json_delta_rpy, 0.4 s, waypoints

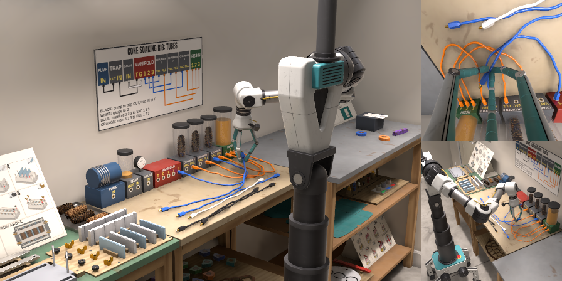R 542 -349 921, 11 -10 -99, 65 76 -1, 4, tips 0 -14 200, 3 0 200, -6 4 201. Base. Camera -890 1451 1634, 64 -72 -26, -75 -66 0

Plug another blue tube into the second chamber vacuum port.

{"arm": {"position": {"x": 44.8, "y": 39.9, "z": -10.0}, "rotation": {"roll": -0.8, "pitch": -1.6, "yaw": 31.6}, "grip": 0.06, "thumb": {"thumb_x": 0.0, "thumb_y": 18.5, "thumb_z": -6.9}, "index": {"index_x": -23.7, "index_y": -12.3, "index_z": -12.3}, "middle": {"middle_x": 25.7, "middle_y": -15.2, "middle_z": -13.2}}, "base": {"forward": 0.0, "left": -0.1, "turn_left": 0.0}}
